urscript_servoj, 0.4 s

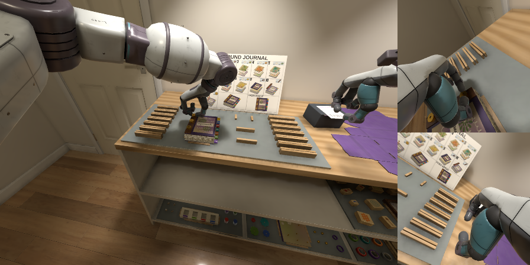R joints 152 70 -102 114 -104 70 -133, 740 -352 172, 0 0 -100, 100 -1 0, 16, tips 24 33 133, 26 84 136, 9 54 93. L joints 147 22 -119 85 88 -101 141, 836 150 57, 0 1 -100, -9 -100 -1, 5, tips 26 -38 133, 28 -72 135, 9 -56 78. Torso joints 271. Base. Camera 265 16 413, 78 15 -61, 18 -98 0
servoj([2.6455, 1.2170, -1.7876, 1.9819, -1.8171, 1.2291, -2.3223]) # right
rq_move(221) # right
set_thumb([0.024, 0.033, 0.133]) # right
set_index([0.026, 0.084, 0.136]) # right
set_middle([0.009, 0.054, 0.093]) # right
servoj([2.5652, 0.3849, -2.0718, 1.4868, 1.5339, -1.7714, 2.4606]) # left
rq_move(244) # left
set_thumb([0.026, -0.038, 0.133]) # left
set_index([0.028, -0.072, 0.135]) # left
set_middle([0.009, -0.056, 0.078]) # left
set_torso([0.271])
set_base([0.000, 0.000, 0.0000])

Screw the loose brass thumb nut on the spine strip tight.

servoj([2.6454, 1.2155, -1.7879, 1.9811, -1.8175, 1.2294, -2.3220]) # right
servoj([2.5778, 0.4258, -2.0703, 1.5599, 1.4525, -1.7004, 2.3392]) # left
rq_move(255) # left
set_thumb([0.026, -0.052, 0.127]) # left
set_index([0.029, -0.059, 0.128]) # left
set_base([0.000, 0.000, 0.0002])
